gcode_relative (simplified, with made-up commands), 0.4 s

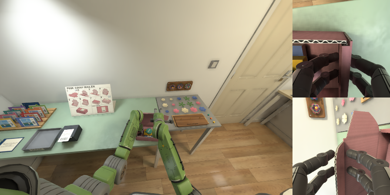R 598 -49 218, 86 1 -51, -51 0 -86, 20, tips 18 -19 146, 18 17 147, -18 18 146, -18 -18 146. L 549 112 16, 7 5 -100, -1 100 5, 6, tips 18 12 147, 18 -10 144, -18 -11 146, -18 12 146. Base. Camera 116 5 799, 75 5 -65, 6 -100 0

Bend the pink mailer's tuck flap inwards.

T1 G91 G1 X-21.9 Y-4.8 Z20.6 A0.7 B5.8 C0.7 S23.8
T1 M100 (ring) 0.0 1.5 1.0
T2 G91 G1 X0.0 Y0.2 Z3.5 A0.0 B0.0 C0.0 S26.5
T2 M100 (thumb) 0.0 11.1 0.2
T2 M100 (index) 0.0 -13.4 2.6
T2 M100 (middle) 0.0 -10.6 1.2
T2 M100 (ring) 0.0 10.9 0.6
